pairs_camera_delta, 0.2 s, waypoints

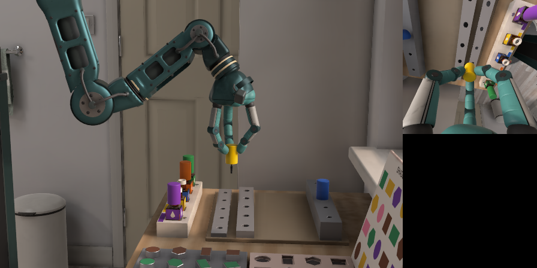R 65 26 1299, 1 98 20, -93 -7 37, 20, tips 0 -19 152, 16 9 152, -16 9 153. Base. Camera 422, 0 -98 -19

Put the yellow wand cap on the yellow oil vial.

position x=-48 y=-1 z=-23 rotation rx=+0.0 ry=-2.1 rz=+0.1 grip=-15 thumb thumb_x=+0 thumb_y=+10 thumb_z=-4 index index_x=-13 index_y=-8 index_z=-7 middle middle_x=+14 middle_y=-7 middle_z=-8 | base forward=+0 left=+0 turn_left=+0.0
